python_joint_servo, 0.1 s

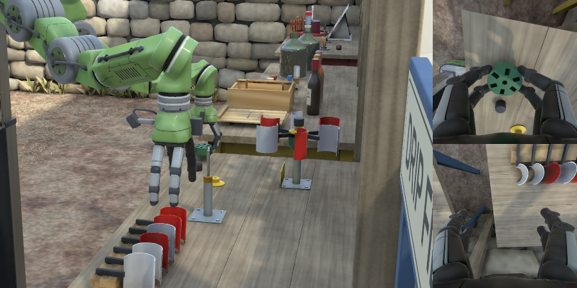R joints 33 69 -17 53 130 134 7, 599 -535 271, 0 0 -100, 0 100 0, 125, tips 18 -71 147, 18 70 147, -18 70 147, -18 -70 147. L joints 41 9 25 58 144 112 -69, 426 497 44, 0 0 -100, 99 14 0, 41, tips 19 28 146, 18 -29 146, -18 -29 146, -18 29 146. Torso joints 823. Base. Camera 929 -1780 718, -19 94 -27, 98 20 1
right.servo_j([0.581, 1.210, -0.292, 0.926, 2.276, 2.339, 0.123])
right.gripper.move(0.125)
right.move_thumb(0.018, -0.071, 0.147)
right.move_index(0.018, 0.070, 0.147)
right.move_middle(-0.018, 0.070, 0.147)
right.move_ring(-0.018, -0.070, 0.147)
left.servo_j([0.719, 0.154, 0.429, 1.020, 2.508, 1.950, -1.210])
left.gripper.move(0.041)
left.move_thumb(0.019, 0.028, 0.146)
left.move_index(0.018, -0.029, 0.146)
left.move_middle(-0.018, -0.029, 0.146)
left.move_ring(-0.018, 0.029, 0.146)
torso.move(0.823)
base.move(0.000, 0.000, 0.000)

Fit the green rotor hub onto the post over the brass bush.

right.servo_j([0.582, 1.211, -0.292, 0.924, 2.278, 2.336, 0.125])
right.gripper.move(0.106)
right.move_thumb(0.018, -0.060, 0.146)
right.move_index(0.018, 0.059, 0.147)
right.move_middle(-0.018, 0.059, 0.147)
right.move_ring(-0.018, -0.059, 0.147)
left.servo_j([0.668, 0.077, 0.519, 1.097, 2.436, 2.084, -1.226])
left.gripper.move(0.026)
left.move_thumb(0.018, 0.007, 0.138)
left.move_index(0.018, 0.002, 0.135)
left.move_middle(-0.018, 0.002, 0.134)
left.move_ring(-0.018, -0.002, 0.134)
